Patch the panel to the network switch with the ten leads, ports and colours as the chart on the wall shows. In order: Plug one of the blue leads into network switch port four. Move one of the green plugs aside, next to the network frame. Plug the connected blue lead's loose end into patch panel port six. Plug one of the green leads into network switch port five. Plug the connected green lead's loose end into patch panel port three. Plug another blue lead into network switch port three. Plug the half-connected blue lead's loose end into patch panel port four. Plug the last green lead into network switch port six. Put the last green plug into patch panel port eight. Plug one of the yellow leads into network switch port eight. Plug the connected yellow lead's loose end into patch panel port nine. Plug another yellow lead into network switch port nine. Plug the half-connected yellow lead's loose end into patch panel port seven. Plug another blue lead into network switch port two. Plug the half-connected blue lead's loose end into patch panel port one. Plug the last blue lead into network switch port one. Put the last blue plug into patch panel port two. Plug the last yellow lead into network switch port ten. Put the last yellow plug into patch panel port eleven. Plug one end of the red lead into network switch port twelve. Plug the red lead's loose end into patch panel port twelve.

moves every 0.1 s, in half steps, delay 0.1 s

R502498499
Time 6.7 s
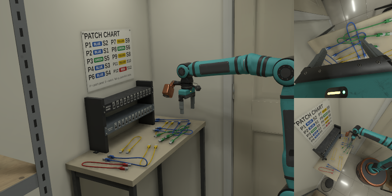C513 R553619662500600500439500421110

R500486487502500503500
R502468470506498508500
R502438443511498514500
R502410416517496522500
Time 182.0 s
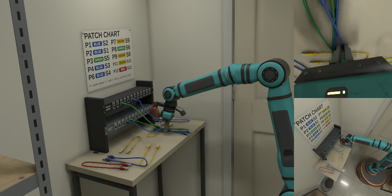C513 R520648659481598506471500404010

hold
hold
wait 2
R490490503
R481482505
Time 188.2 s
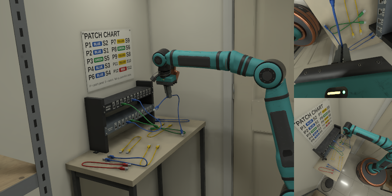C513 R527595659514598516425500566004

R496488495500502500500
hold
hold
hold
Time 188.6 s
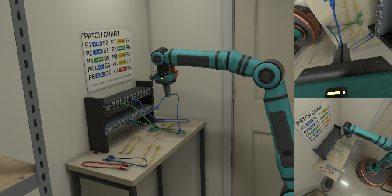C513 R526594659514598516425500566004

R502498499
R499498498500502500500
R484494503500514500500
R471492508500528500500
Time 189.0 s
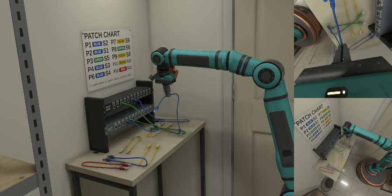C513 R525594658514598516426500568004

R466502515500538500500
R472516520500538500500
R496534521500530500500
R517550523499520502500
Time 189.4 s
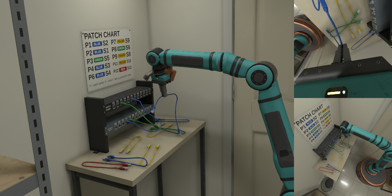C513 R521596661517598513441500581004

R536564522
R545572520
R550578517500502500500
R550582517
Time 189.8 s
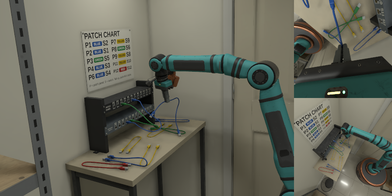C513 R527607665517598511444500583004

R548582515
R543580512
R537578507
R529576504
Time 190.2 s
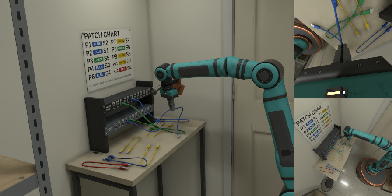C513 R533621667517598511445500583004

R523572499
R517568497
R512566494
R509564494
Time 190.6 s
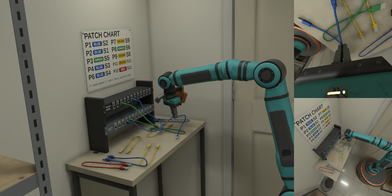C513 R536632667517598511445500583004

R508560493
R506554495
R505536496
hold
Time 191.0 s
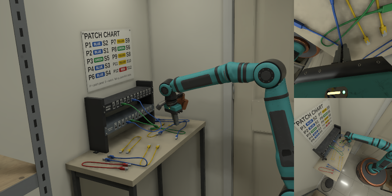C513 R537641666517598511445500583004

hold
hold
hold
R501498498
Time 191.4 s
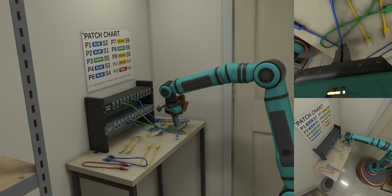C513 R537642666517598511445500583004

R501500498
R501508498
R501514498
R501514498
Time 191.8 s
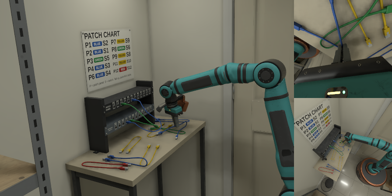C513 R537643666517598511445500583004

hold
hold
hold
hold
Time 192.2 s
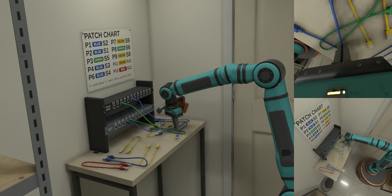C513 R537644666517598511445500583004

R503496500500500500519
hold
hold
R501498498
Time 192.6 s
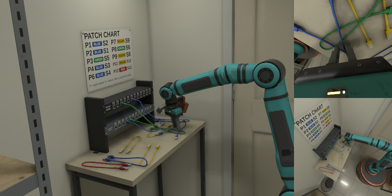C513 R537644666517598511445500583023

hold
R501480498
R501454498502498501500
R501428496504478498500
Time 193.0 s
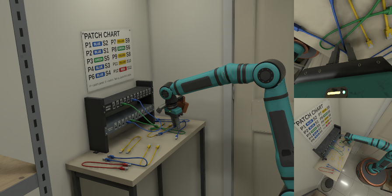C513 R537642666517598511445500583023

R503412490506450495500
R502416484509420492500
R502426477511396491500
R503438476515384492500
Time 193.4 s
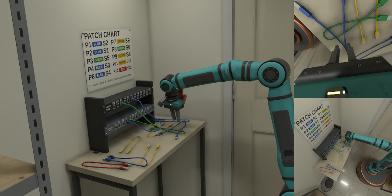C513 R537630664515597521419500559023

R503446475517378494500
R502448473518376497500
R502450475520374499500
R499454476518376503500
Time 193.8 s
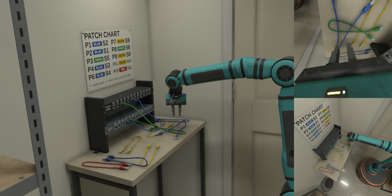C513 R537622660498594534400500496023

R494460479517380506500
R488474484516384509500
R483484489514390512500
R477496491512394514500
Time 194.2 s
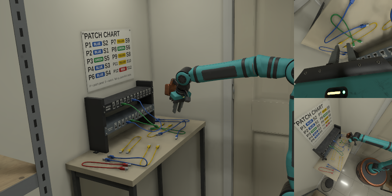C513 R536617657473590533423500436023

R473502496511398514500
R470508497508400514500
R470510498506402515500
R468510499502402516500
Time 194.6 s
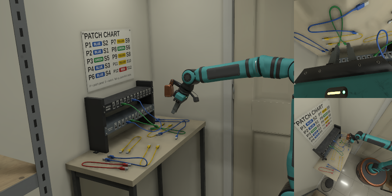C513 R531618657453587517468501405023

R467510499500400516500
R468510499498400518500
R468510498497400518500
R472508499495408515500
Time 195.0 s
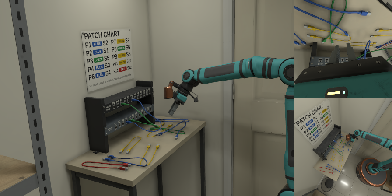C513 R526620656445583489521500402023

R477508499494424513500
R483504498496444509500
hold
R497498498498484503500
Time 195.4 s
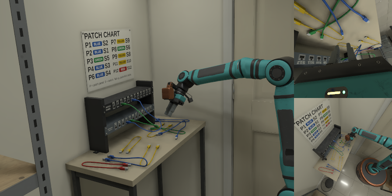C513 R523621657448579468553501415023

hold
hold
hold
hold
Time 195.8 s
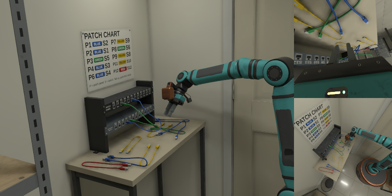C513 R523622657448579466555500417023

hold
hold
R500498497
hold
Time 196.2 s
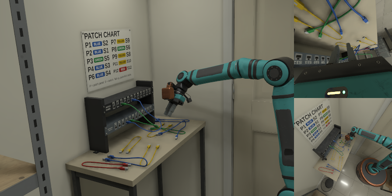C513 R523622657448579466555500417023

hold
hold
hold
R492514493506504490500
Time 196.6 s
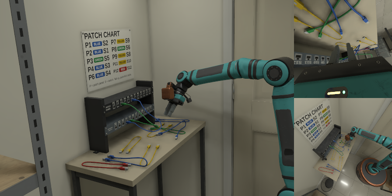C513 R523622656448579466555500417023

R484532488513506479500
R472554481520510467500
R467568477525514461500
R466566478524514460500
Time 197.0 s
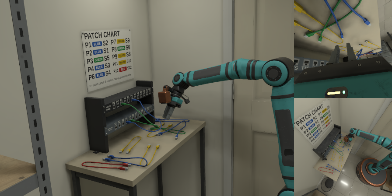C513 R519629654459588475551500414023

R472556481520512467500
R482534487513508478500
R493516493
hold
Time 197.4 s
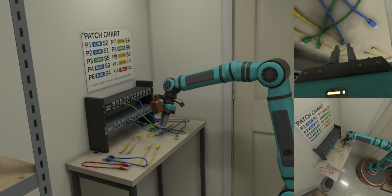C513 R515636652472595485547500412023

hold
hold
hold
R495514497498498508500
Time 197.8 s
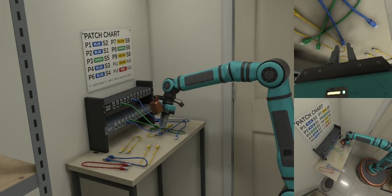C513 R515636652472595485547500411023

R491528495493498515500
R488542493490496520500
R485546493491498518500
R487544491492498512500
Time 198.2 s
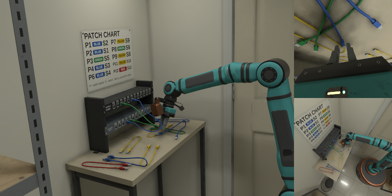C513 R513642651465592481548500412023

R488536492
R493524496498500503500
hold
hold
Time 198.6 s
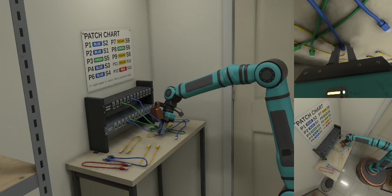C513 R512647650463590479548500412023

hold
R501498498500500500477
hold
hold
R501498498
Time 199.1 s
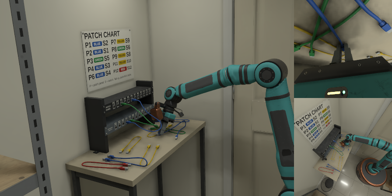C513 R512647650462590479548500412010

hold
hold
R509486497489498495500
R518476495476494489500
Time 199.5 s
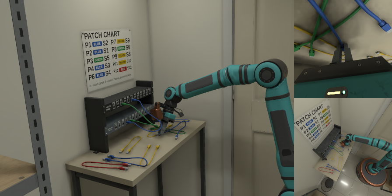C513 R512647650463590479548500412010

R530472491459490479500
R542474488443488470500
R549478486432486461500
R554482485425484457500
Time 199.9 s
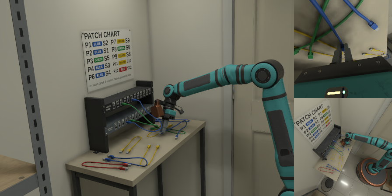C513 R516644649474587458551476417010

R552486485426484455500
R550492487432486456500
R542502489444488463500
R532514492458490471500
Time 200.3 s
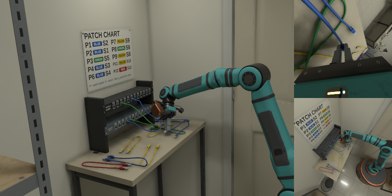C513 R524642647496569427546437438010

R520514495473494481500
hold
hold
hold
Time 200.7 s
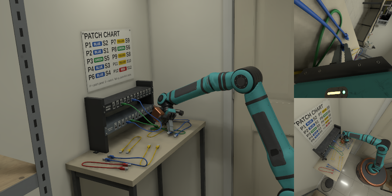C513 R527644646505557418541424449010

hold
hold
hold
R502498499500500500513
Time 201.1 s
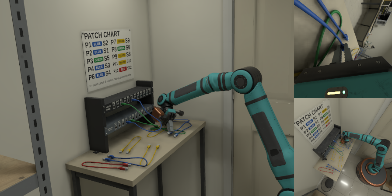C513 R527644646505557418540424450010

R501496502
R502480514503500503500
R497472531506502508500
R500468528516504523500
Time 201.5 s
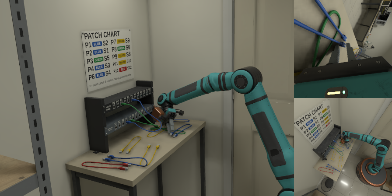C513 R527643647505557418541424450023

R501472514526506541500
R503482500532508554500
R503488495535508562500
R503492495534506565500
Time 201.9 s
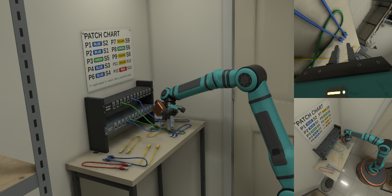C513 R527639650490566426553441440023

R503492495534504568500
R505492494531500569500
R504492492528498567500
R504492495524498559500
